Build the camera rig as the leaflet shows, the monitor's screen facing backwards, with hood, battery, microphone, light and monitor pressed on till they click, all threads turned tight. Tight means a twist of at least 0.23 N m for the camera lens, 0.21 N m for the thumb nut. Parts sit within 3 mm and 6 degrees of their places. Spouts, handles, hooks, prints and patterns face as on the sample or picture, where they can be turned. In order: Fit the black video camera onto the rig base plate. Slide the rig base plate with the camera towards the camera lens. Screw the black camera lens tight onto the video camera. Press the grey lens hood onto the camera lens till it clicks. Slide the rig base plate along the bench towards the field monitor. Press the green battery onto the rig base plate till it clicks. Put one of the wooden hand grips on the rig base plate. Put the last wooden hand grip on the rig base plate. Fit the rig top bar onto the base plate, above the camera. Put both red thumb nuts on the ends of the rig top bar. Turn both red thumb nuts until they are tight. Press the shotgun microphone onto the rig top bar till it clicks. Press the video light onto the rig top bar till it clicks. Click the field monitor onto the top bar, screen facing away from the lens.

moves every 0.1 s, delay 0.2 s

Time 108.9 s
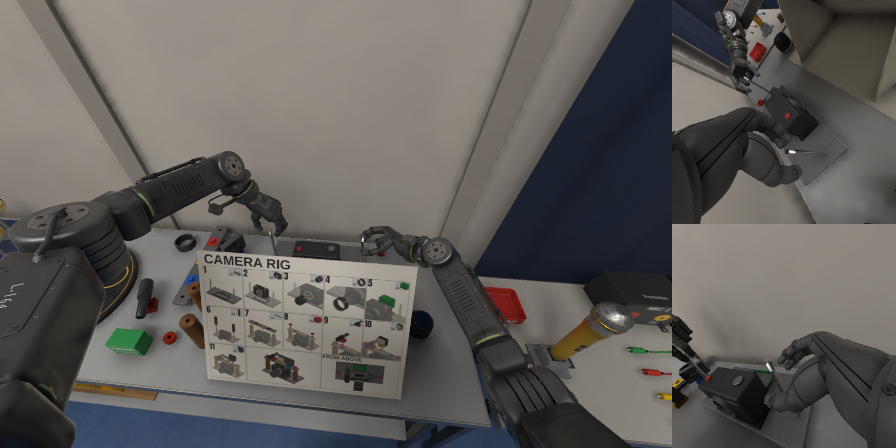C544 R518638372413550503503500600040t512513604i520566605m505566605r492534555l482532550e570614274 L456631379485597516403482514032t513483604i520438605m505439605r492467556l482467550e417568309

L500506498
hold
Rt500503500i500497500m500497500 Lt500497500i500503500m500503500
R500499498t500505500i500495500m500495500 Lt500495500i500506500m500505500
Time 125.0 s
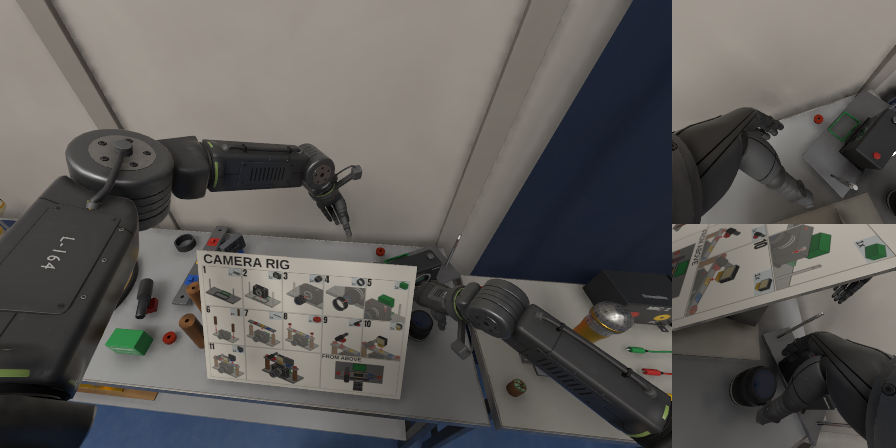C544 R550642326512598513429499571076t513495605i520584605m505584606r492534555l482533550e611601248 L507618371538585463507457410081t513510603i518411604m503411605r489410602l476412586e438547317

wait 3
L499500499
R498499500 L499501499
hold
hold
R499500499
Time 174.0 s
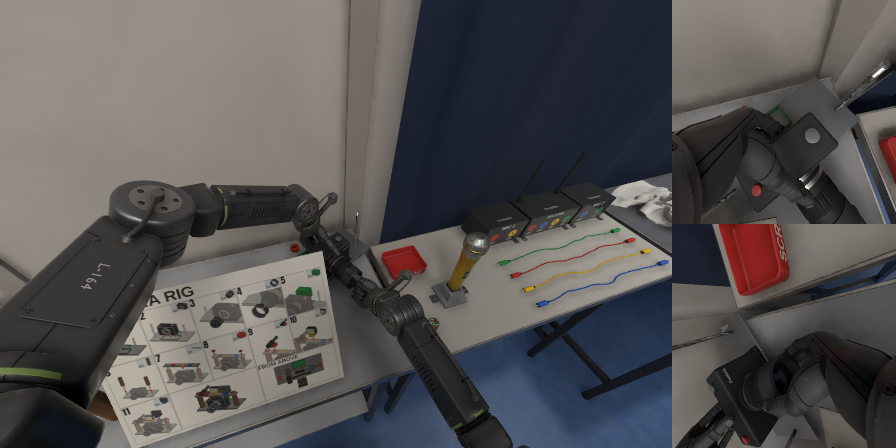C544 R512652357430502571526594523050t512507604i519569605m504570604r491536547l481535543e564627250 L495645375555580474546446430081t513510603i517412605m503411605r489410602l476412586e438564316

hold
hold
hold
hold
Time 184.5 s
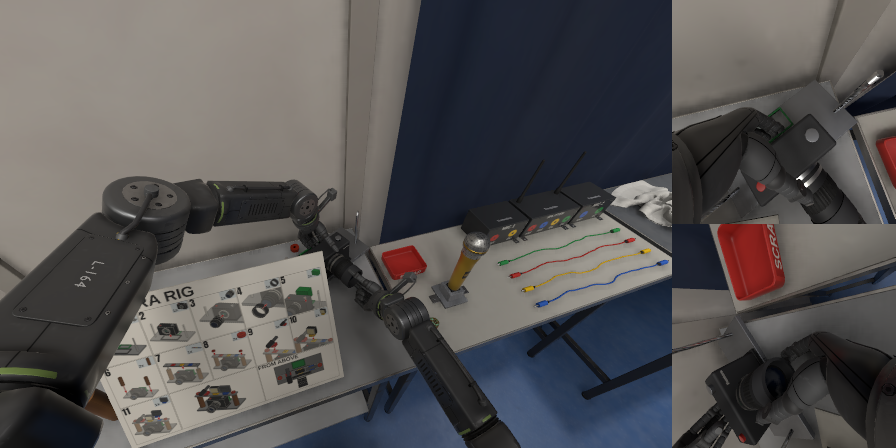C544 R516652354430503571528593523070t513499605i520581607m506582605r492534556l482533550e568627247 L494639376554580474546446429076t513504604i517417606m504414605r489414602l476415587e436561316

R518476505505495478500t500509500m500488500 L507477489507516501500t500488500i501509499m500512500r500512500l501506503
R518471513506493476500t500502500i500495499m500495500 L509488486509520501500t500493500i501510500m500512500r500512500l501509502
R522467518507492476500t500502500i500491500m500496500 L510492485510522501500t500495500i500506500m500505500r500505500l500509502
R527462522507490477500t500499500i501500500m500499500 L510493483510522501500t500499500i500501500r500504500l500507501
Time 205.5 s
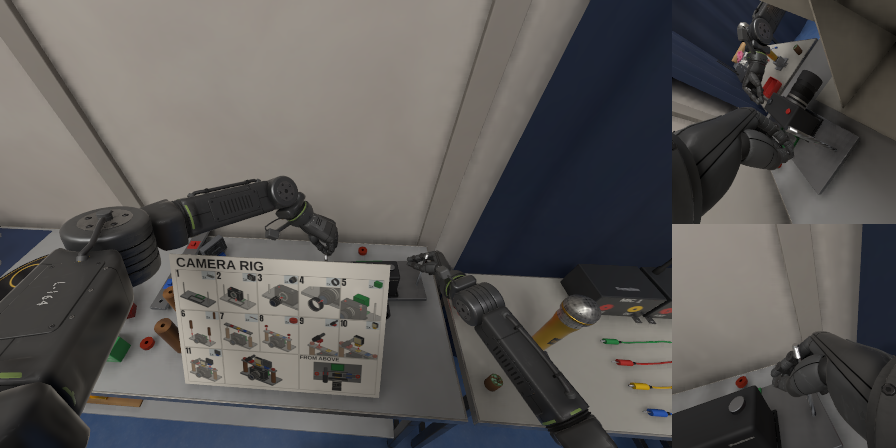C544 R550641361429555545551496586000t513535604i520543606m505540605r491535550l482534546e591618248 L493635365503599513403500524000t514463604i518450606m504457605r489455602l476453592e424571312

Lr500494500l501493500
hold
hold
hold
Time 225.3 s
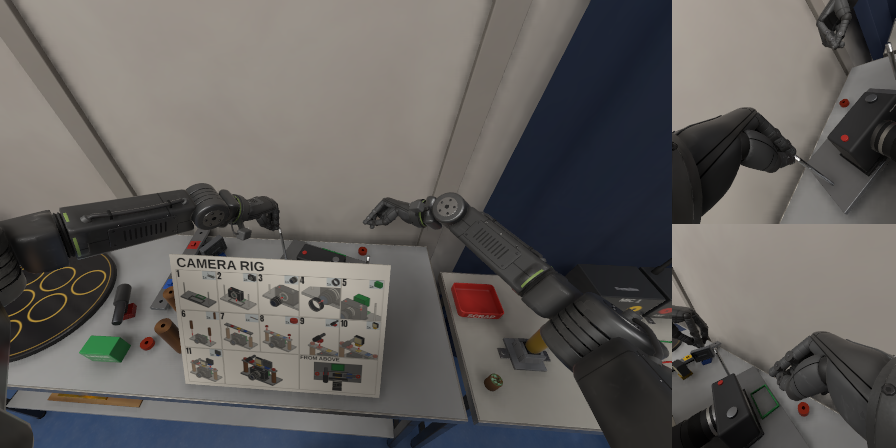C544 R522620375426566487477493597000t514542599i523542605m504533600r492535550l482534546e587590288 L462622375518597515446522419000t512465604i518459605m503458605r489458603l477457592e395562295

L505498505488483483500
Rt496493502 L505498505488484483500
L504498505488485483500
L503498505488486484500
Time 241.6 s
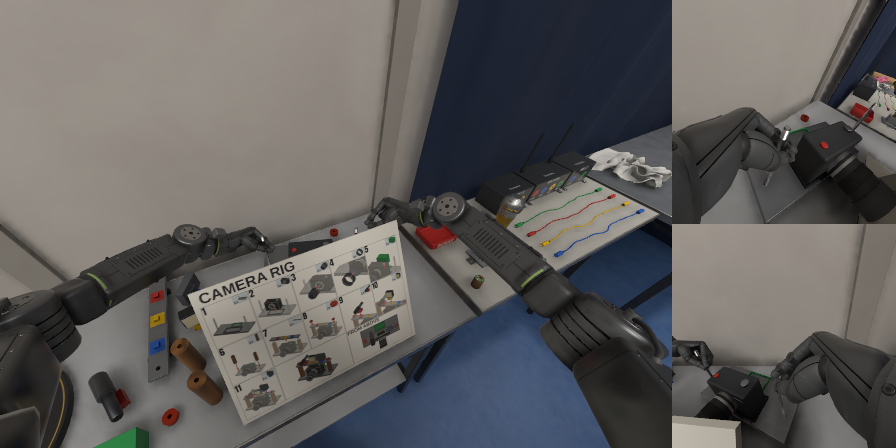C544 R522620375426566487477493597000t513532603i520540605m505540604r492535550l482534546e587590288 L456641372580558486488492401000t513464604i520460605m505460604r492466552l483467547e399588288

L471499495500496500500t504474485i495514493r500500498
L467499495500495500500t503477488i493516492m499511493r500500498l500500498e489495491
L461499494500494500500t503477487i493516492r500499498
L458499492500494500500l500499498
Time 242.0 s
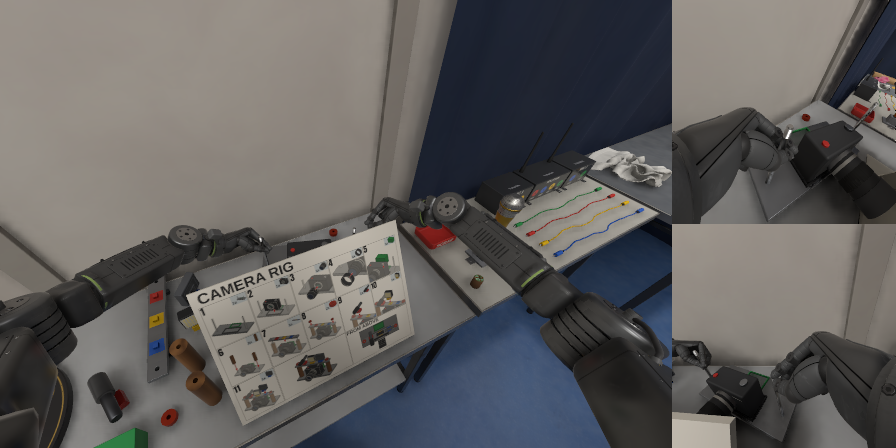C544 R522620375426566487477493597000t513532603i520540605m505540604r492535550l482534546e586590288 L451641371580558487489492401000t513460603i521458605m505460605r492466550l482467545e395587286

L458499490500493500500r500499499
L461499489500493500500m498513492r500499499
L467499488500493500500
L470498487501493500500
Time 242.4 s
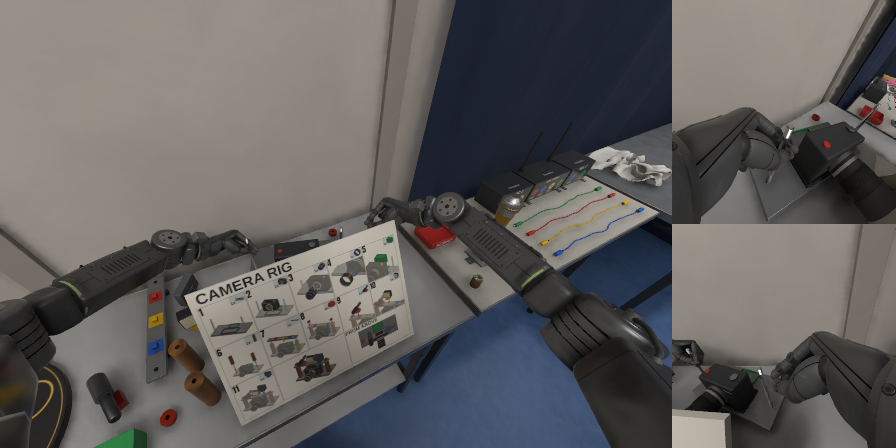C544 R522620375426566487477493597000t513532603i520540605m505540604r492535550l482534546e586590288 L441641369581558492496491400000t514460603i522459605m505460605r492465548l482466543e391586282

L474499485501493500500
L478499483501493500500r499499499l500499500
L483499481500493500500e487497480
L488499479500493500500e487496479
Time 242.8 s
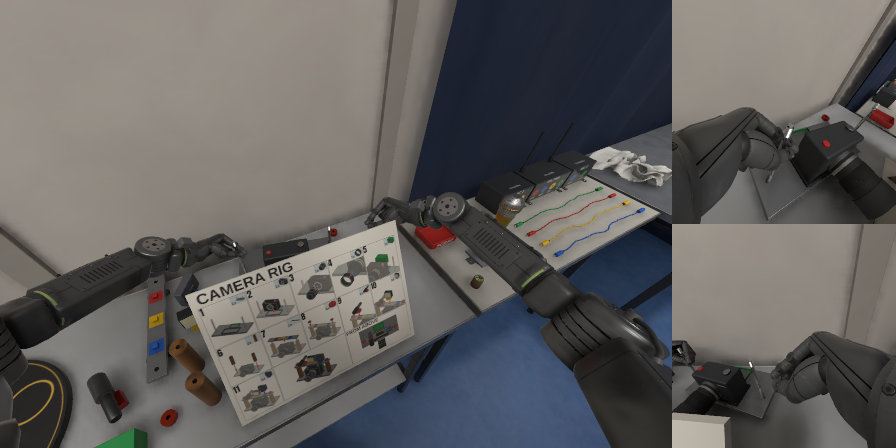C544 R522620375426566487477493597000t513532603i520540605m505540604r492535550l482534546e586590287 L435641366581558497503492400000t514460602i522458605m506460605r492465547l482466543e387584276

L494499479500493500500e489496481
L498499480500493500500e491497484
L499499484e494497489
hold
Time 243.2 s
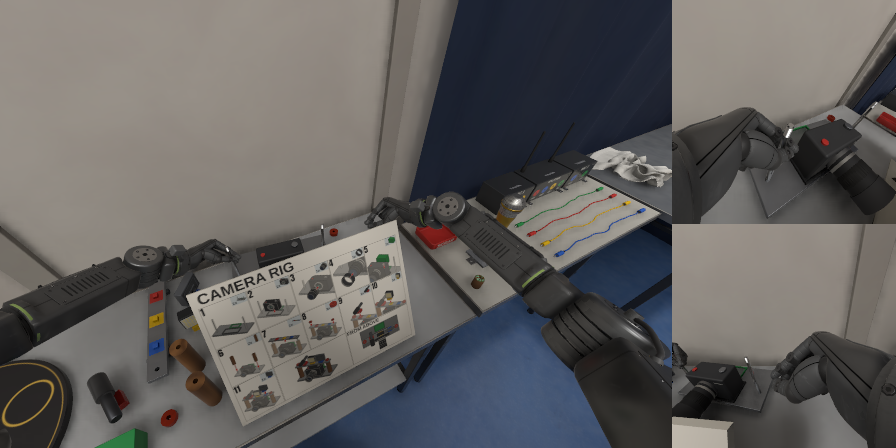C544 R522620375426566487477493597000t513532603i520540605m505540604r492535550l482534546e587590287 L434641362581558502509491401000t514459602i522458605m506460605r491464547l482465543e384582270

hold
hold
hold
Lm498512492
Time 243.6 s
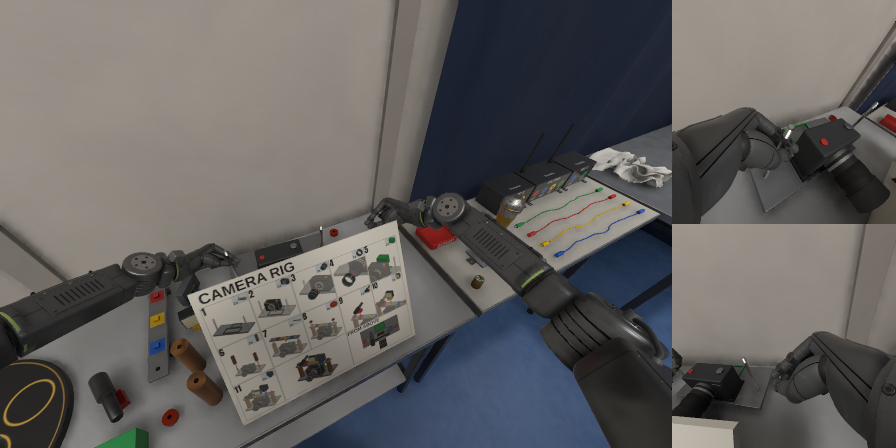C544 R522620375426566487477493597000t513532603i520540605m505540604r492535550l482534546e587590288 L435641360581558505512491401000t514459602i522458605m506460605r491464547l482465543e383582269

Lt502483491i494513494m498509494
Rt499498501i501503501m500504501r500500501l500500501 L501500497t501494497i498504498m500503498
Rt499494501i501510501m500511501 L503501498t500501500i501500500m500499500
Rt499492501i501515501m500514501r500500502l500500501 L504502499t500501500i501500500m500499500
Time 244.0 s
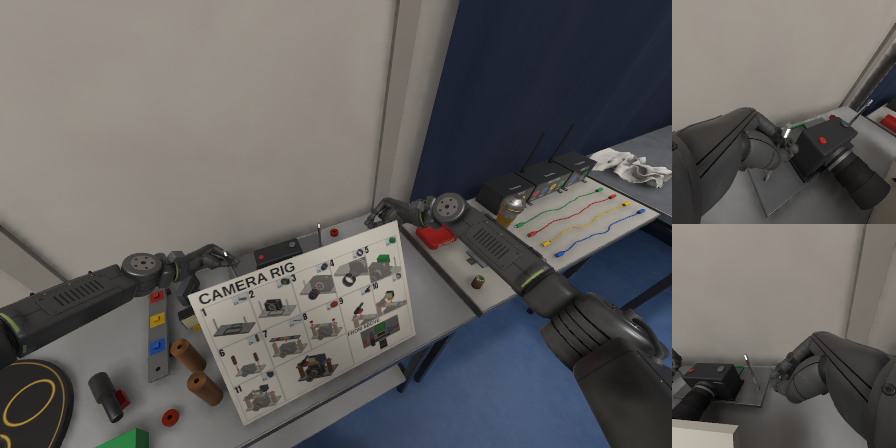C544 R522620375426566487477493597000t513532603i520540605m505540604r492535550l482534546e587590288 L435641359581558505512491401000t514459602i521457606m506460604r491464547l482465543e383582269

Rt500493501i501515501m500512500l500500501 L505503501t500502500i499499500m500498500
Ri500508500l500500501 Lt499502500i499499500m500497500
Rt501498501i499502499r499500502l500500501 Lt499507500i499495500m500493500r500501501l500500501
Rl500500501 Lt499515502i500489500m501488501l500500502
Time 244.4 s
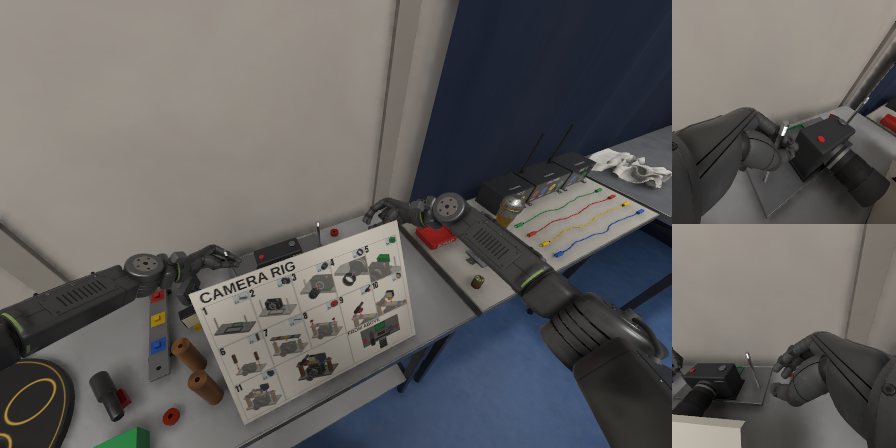C544 R522620375426566487477493597018t512524604i521555606m505554605r492535552l482534547e587590289 L436642360581558505512491401000t515461602i522456606m506459604r491464547l482465543e384583270

Rl500500501 Lt498521502i499485499m501483501r500501505l500502504
Lt499522502i500483500m500482501r500501504l501503504
Rr500499501 Lt499517500i498486499m499485500l501501504
Lt500510500r500500502l501500503
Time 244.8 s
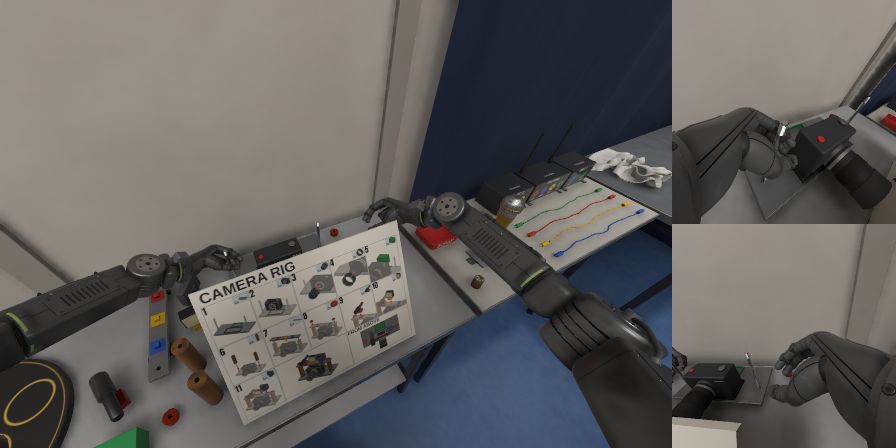C544 R522620375426566487477493597020t512523605i520555605m505556605r491535554l481534548e587590288 L436643360581558505512491401021t513477604i522443606m507444605r491465550l481466546e384583270

Lt500504500
Rr500499501 Lr500500502
R501495499500500499500 L498497499
R501484500498499496500 L488490498r500500502
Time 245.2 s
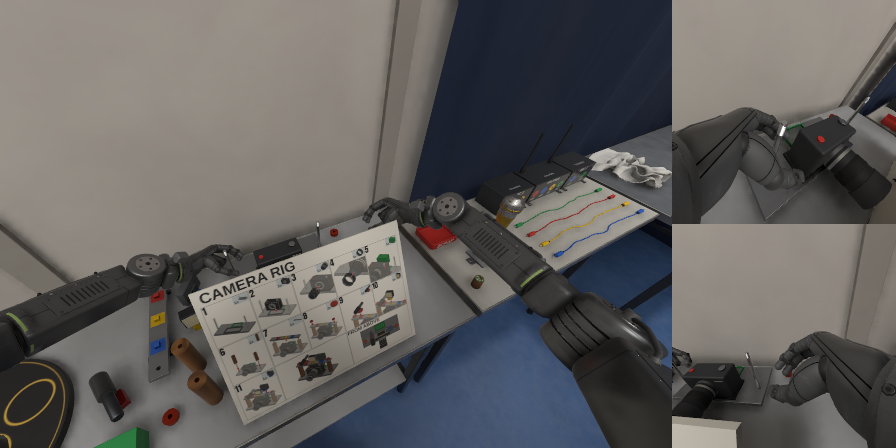C544 R522620375426566487477493597020t512523605i520555605m505556605r491534555l481534549e587590288 L436643360581558505512491401045t513490604i520432605m505432605r491466553l482467549e384583270

R501474502496499493500 L478484495501501501500t500503500i500497500m500496500
R501469502495499491500 L471481488503504503500t500509500i500491500m500491500
R501470502496500491500 L469483480505509506500t500514500i500486500m500486500
R501480501 L474490472508513509500t500517499i500486500m500483500
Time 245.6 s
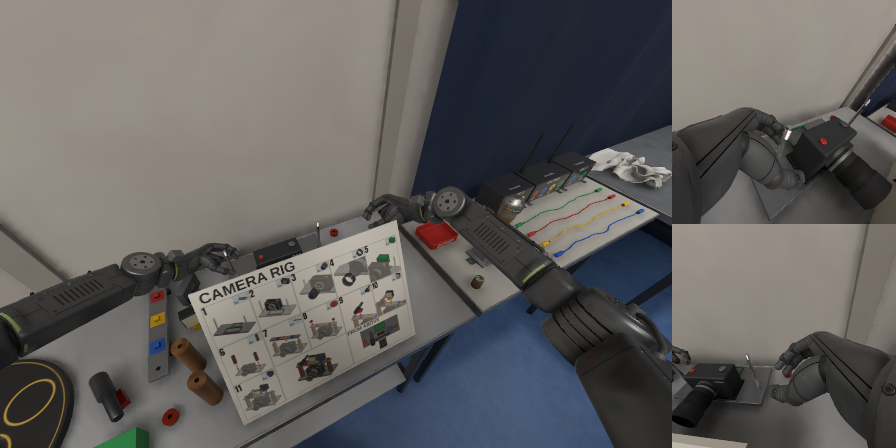C544 R522615376429569485476496597020t512523605i520555605m505556605r491533556l481534549e588585291 L432640360581559505512492401048t513491605i520430605m505430605r491466555l482467550e382581268

R501489500 L480495467509517511500t500513499i500490500m500487500
L487499467510519512500i500493499
R501498499 L491500469511520512500
L495500472511520512500
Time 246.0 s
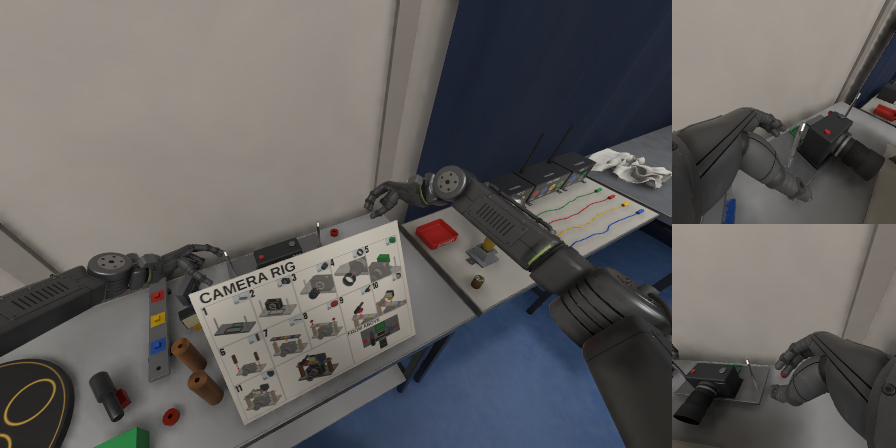C544 R523609377434573483476501597020t512523605i520555605m505556605r491533556l481534549e588581293 L423637350574567498496502400081t513509603i520412605m506411605r491466555l482467550e379576262

L498500475511520512500
L500499477511520512500
L501499479511520512500
L502499481511519512500
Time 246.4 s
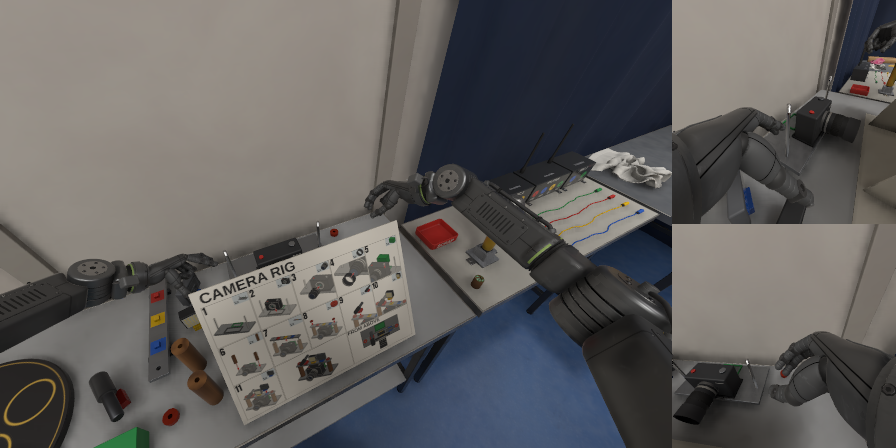C544 R523609377434573483476501597020t512523605i520555605m505556605r491533556l481534549e588581293 L421638343564576493476511403081t513510603i520413605m506411605r491466555l482467550e377573259

L503499483510517511500
L503499486508514508500
L503498490506511506500
hold
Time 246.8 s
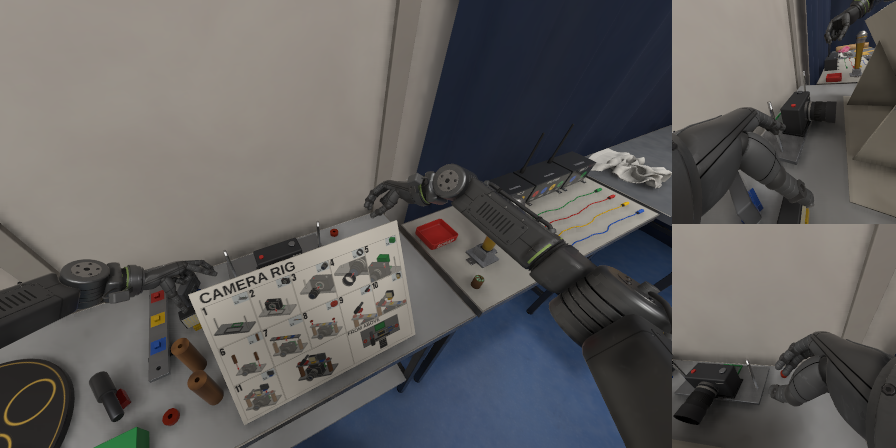C544 R523609377434573483476501597020t512523605i520555605m505556605r491533556l481534549e588581293 L421638337552585490456517412081t513510603i520413605m506411605r491466555l482467550e376570258

L501499496
hold
hold
hold
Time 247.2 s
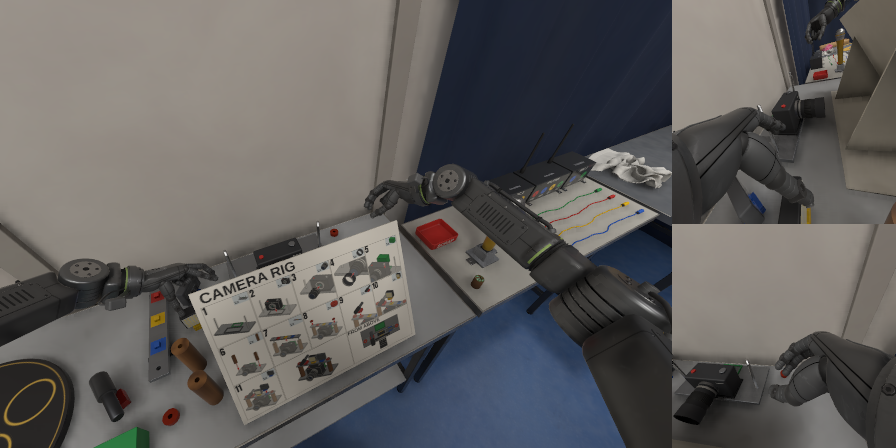C544 R523609377434573483476501597020t512523605i520555605m505556605r491533556l481534549e588581293 L421638335548587490449519416081t513510603i520413605m506411605r491466555l482467550e376570257

hold
L501499499 B500500502
B500500512
B500499528
B499499544
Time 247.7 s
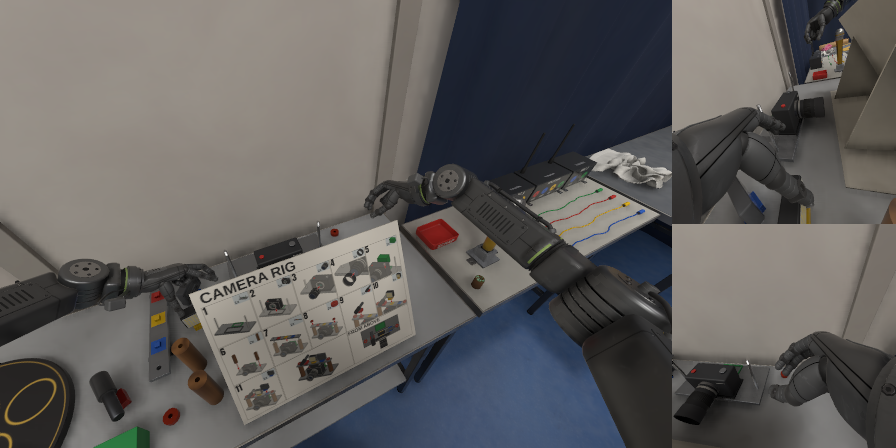C544 R523609377434573483476501597020t512523605i520555605m505556605r491533556l481534549e588581293 L421638335548587490449519416081t513510603i520413605m506411605r491466555l482467550e375570257

B499499557
B499499565
B499499567
B499499564
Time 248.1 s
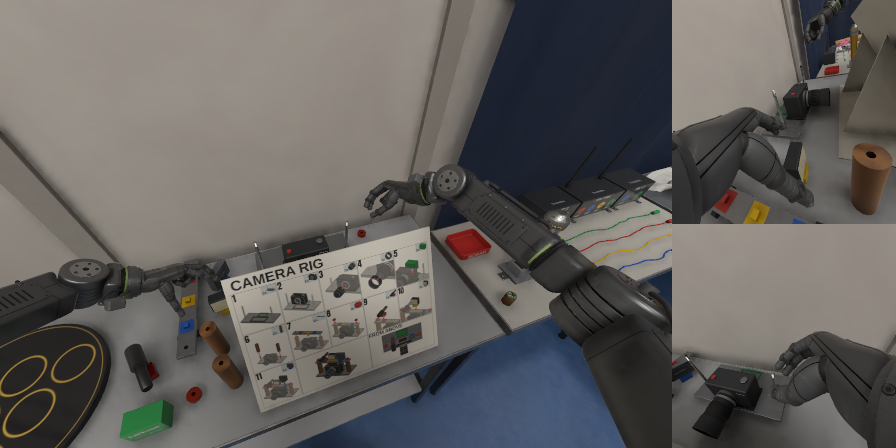C544 R523609377434573483476501597020t512523605i520555605m505556605r491533556l481534549e590581291 L421638335548587490449519416081t513510603i520413605m506411605r491466555l482467550e377570261

B499499557
R502499499500500500500 B500499545
B500499529
B500499513
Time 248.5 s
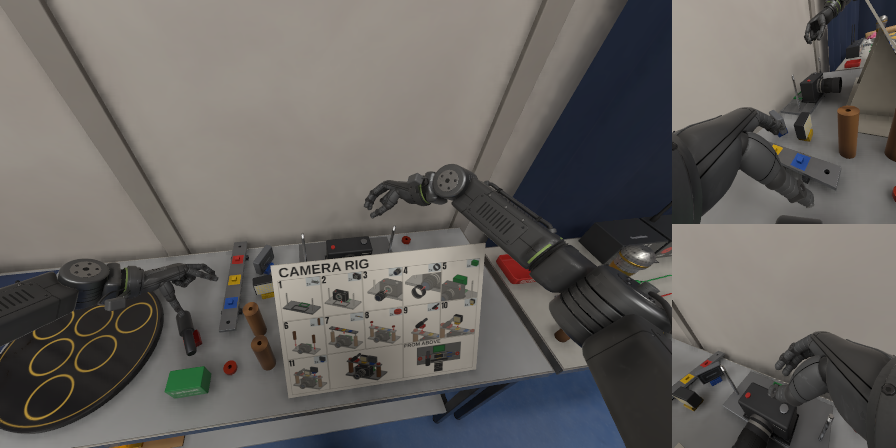C544 R523609377434573483476501597020t512523605i520555605m505556605r491533556l481534549e588581293 L422638335548587490449519416081t513510603i520412605m506411605r491466555l482467550e376570258

hold
hold
hold
hold
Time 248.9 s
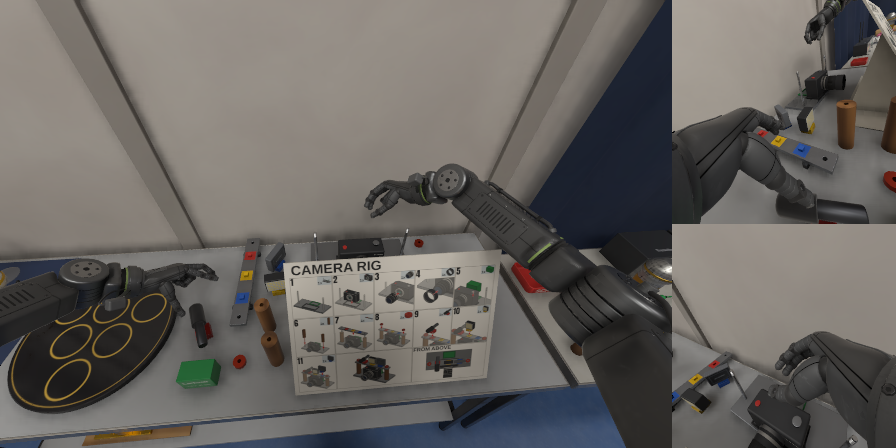C544 R523609377434573483476501597020t512523605i520555605m505556605r491533556l481534549e588581293 L421638335548587490449519416081t513510603i520412605m506411605r491466555l482467550e375570257

hold
hold
hold
hold
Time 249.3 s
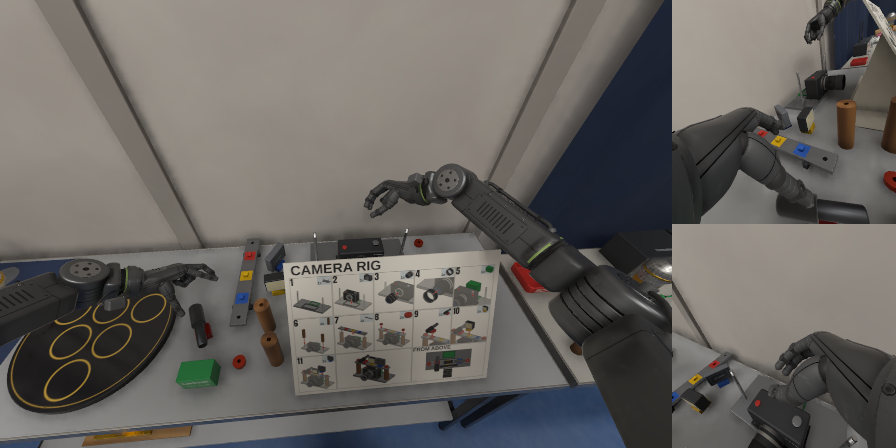C544 R523609377434573483476501597020t512523605i520555605m505556605r491533556l481534549e588581293 L421638335548587490449519416081t513510603i520412605m506411605r491466555l482467550e376570257

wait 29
L502499495502503502500
L503499491504507504500
L505499485507512507500
L506499481509516509500
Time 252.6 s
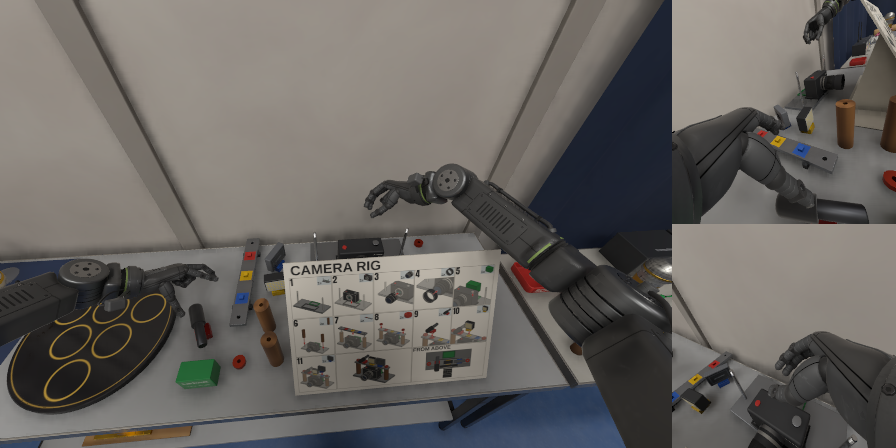C544 R523609377434573483476501597020t512523605i520555605m505556605r491533556l481534549e588581293 L422638334547588490446519418081t513510603i520412605m506411605r491466555l482467550e375569257

L507499477511518511500
L507499475511519512500
L507499473511519512500
L507500472511520512500
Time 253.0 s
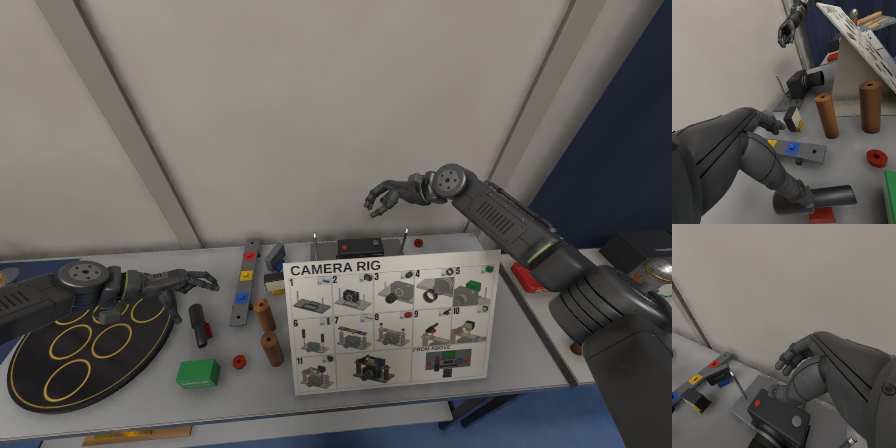C544 R523609377434573483476501597020t512523605i520555605m505556605r491533556l481534549e588581293 L423638328535593492430521431081t513510603i520412605m506411605r491466555l482467550e374564256

L506500471512520511500
L506500469512520511500
L506500468512520511500
L506500465512520511500
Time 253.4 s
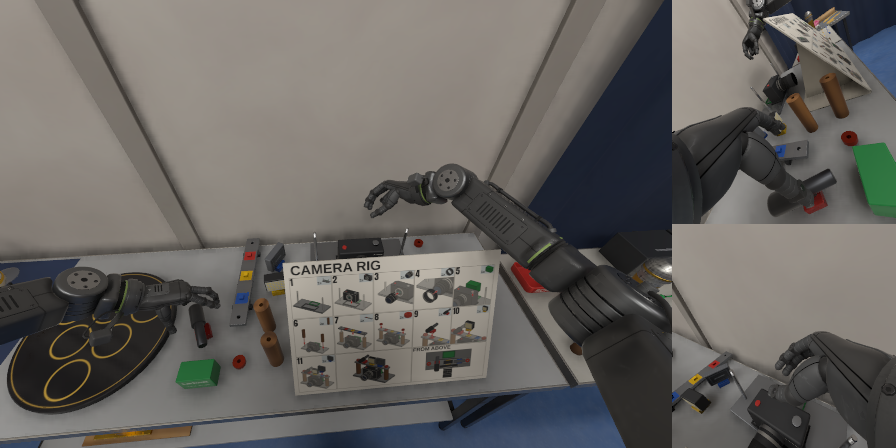C544 R523609377434573483476501597020t512523605i520555605m505556605r491533556l481534549e588581293 L424639320522598499415518451081t513510603i520412605m506411605r491466555l482467550e374557255

L506500463512520510500
L505501461512520509500
L504503460512519509500
L503506461512518508500
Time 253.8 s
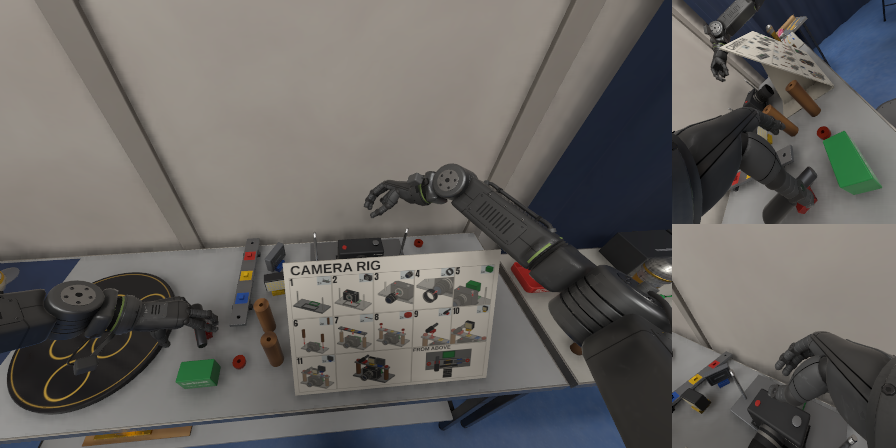C544 R523609377434573483476501597020t512523605i520555605m505556605r491533556l481534549e588581293 L426639308510599510404512475081t513510603i520412605m506411605r491466555l482467550e374548254

L502510470509514506500
L502514479506509504500
L501513489503505502500
L501509494
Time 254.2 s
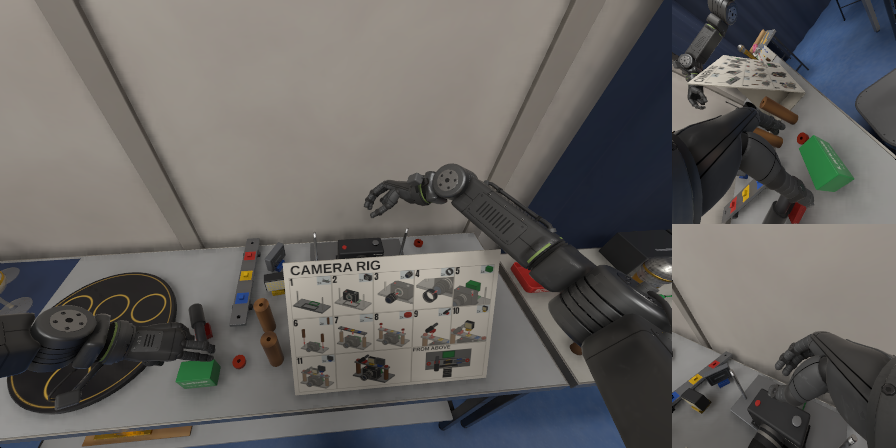C544 R523609377434573483476501597020t512523605i520555605m505556605r491533556l481534549e588581293 L426642300506598519401508490081t513510603i520412605m506411605r491466555l482467550e374544253

hold
hold
hold
hold
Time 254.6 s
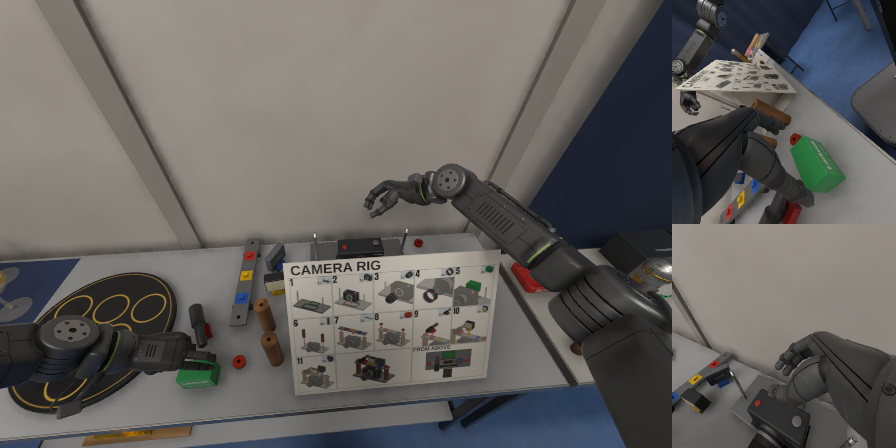C544 R523609377434573483476501597020t512523605i520555605m505556605r491533556l481534549e588581293 L427645299506598520401507492081t513510603i520412605m506411605r491466555l482467550e373546253

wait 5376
L500501498
L501509499501501501500
L501519500
L501527501
L502531501t500494501i500503500m500503500
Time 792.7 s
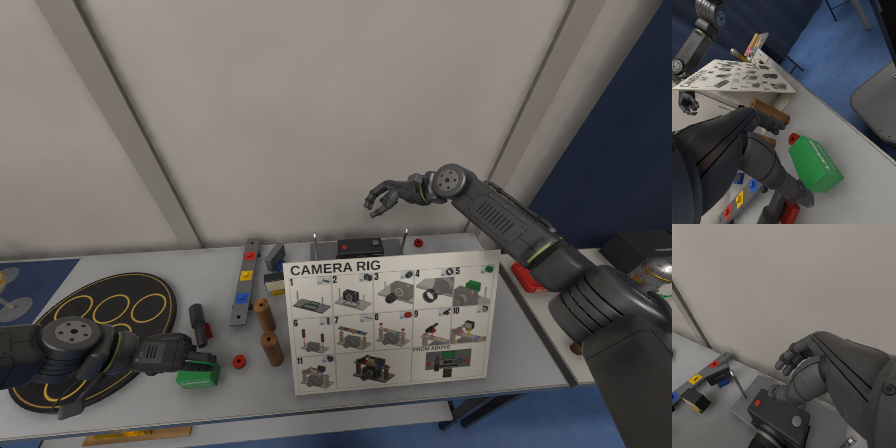C544 R523609377434573483476501597020t512523605i520555605m505556605r491533556l481534549e588581293 L426647299505598520401507493081t513510603i520412605m506411605r491466555l482467550e373548253

L502528501i500505500m500505500
L502524501t500495501i500504500m500505500
L501515500t500496501i500497499m500501500
Lt500491502i500499500m500502501r500500499
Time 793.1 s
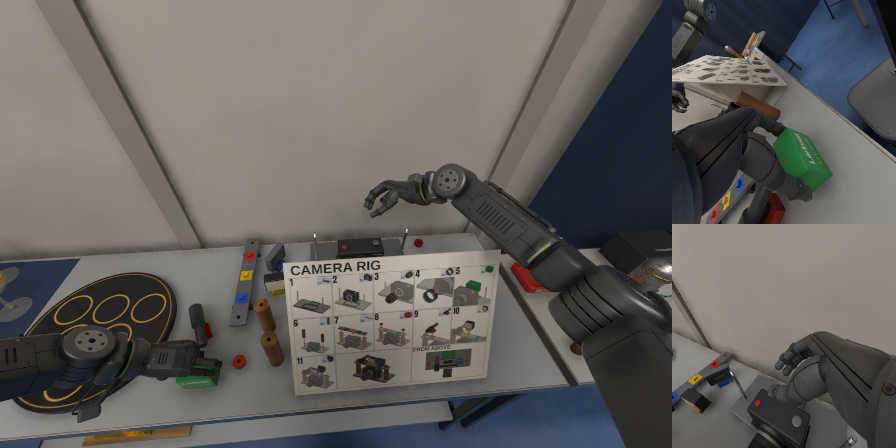C544 R523609377434573483476501597020t512523605i520555605m505556605r491533556l481534549e588581293 L427656300505598520400507493076t513505604i520418606m506415605r491466555l482467550e373558254

Lt500488502m500502500r500500498l500500498
Lt501488502i500504501m500504500
Lt501489501i500506501r500500498l500500498
Lt501489501i500508502m500503500r500500498l500500498
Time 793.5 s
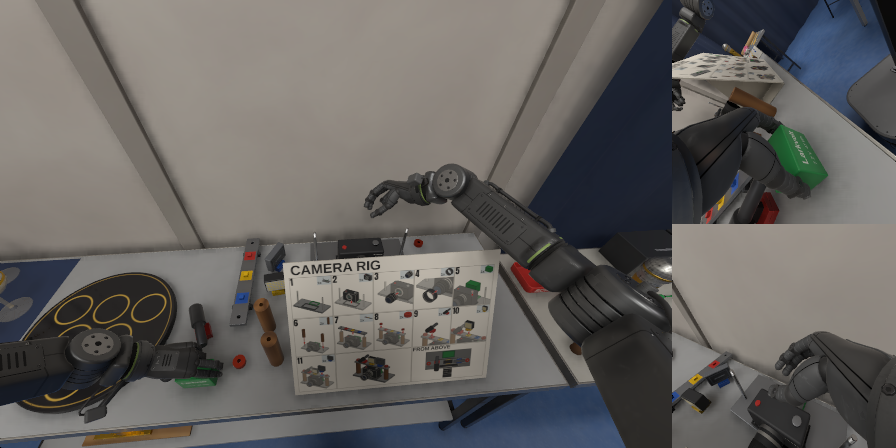C544 R523609377434573483476501597020t512523605i520555605m505556605r491533556l481534549e588581293 L427658300505598520400507493074t512502605i519415606m505418605r491466554l482467548e373559254

Lt501488501m500503500r500500498
Lt501486500i500509501m500504500r500499498
L501501499t501485501i500511502m500504500l501499499
Lt502483500i500511501m500505500r500499498
Lt502481500l500499499
hold
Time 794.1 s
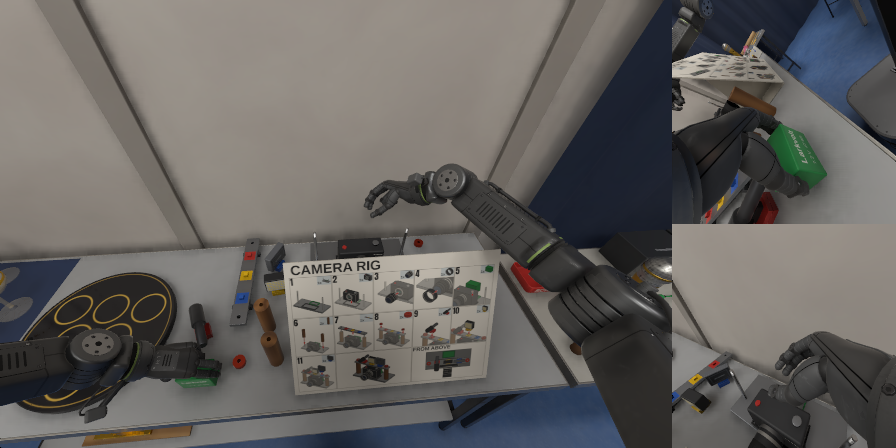C544 R523609377434573483476501597020t512523605i520555605m505556605r491533556l481534549e588581293 L427658300505598520400506493067t513500605i520420606m506422605r492465550l482466545e373560254

L501498499t502479500m500506500r500500499l500500499
L502489500t502478500i499508502m499507500
L502478503501499499500t502476500i499509502m499508500r500500499l500500499
L504467514503497497500t502473498i499514501m499512499r500499499
L507462526505495495500t502472498i500517501l500499499
L510463540508493493500t501471497i500516500r500499499
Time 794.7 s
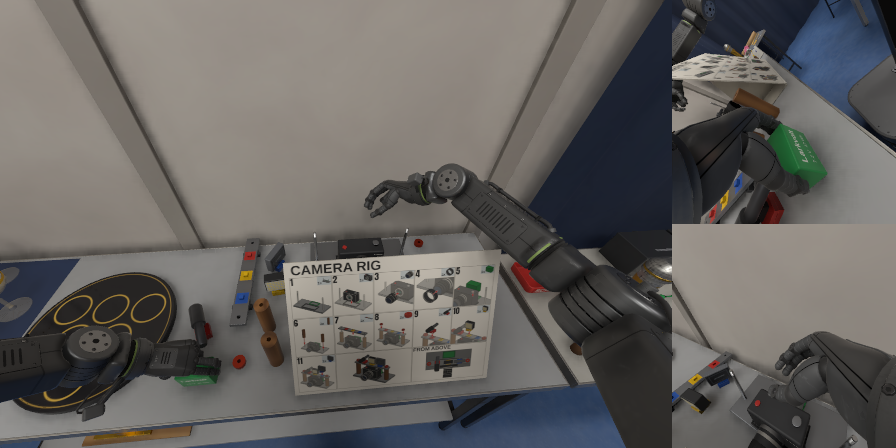C544 R523609377434573483476501597020t512523605i520555605m505556605r491533556l481534549e588581293 L427653301506598521401507492067t513500605i519419606m505422606r492465549l482466544e373556254

L512466549510492491500
L513469555510491490500
L514471558510490489500i499512501m500512499r500500499l500500499
L515472558509489489500
